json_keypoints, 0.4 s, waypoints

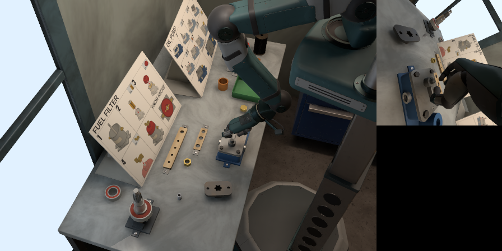R 298 141 92, 27 -12 -96, 65 75 9, 9, tips 17 30 107, 17 65 108, 6 43 74. Camera -69 938 1207, 37 -52 -77, -83 -56 -2
{"arm": {"points": [265.4, 155.3, 207.2, 288.1, 130.0, 91.2, 307.2, 152.1, 93.8], "thumb": [17.4, 29.5, 106.8], "index": [17.4, 64.7, 108.2], "middle": [6.3, 43.0, 74.0]}}

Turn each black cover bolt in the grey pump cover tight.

{"arm": {"points": [216.3, 176.3, 198.9, 269.4, 148.1, 94.0, 278.8, 176.0, 95.4], "thumb": [17.6, 29.6, 106.8], "index": [17.9, 63.8, 108.2], "middle": [6.3, 43.2, 73.7]}}
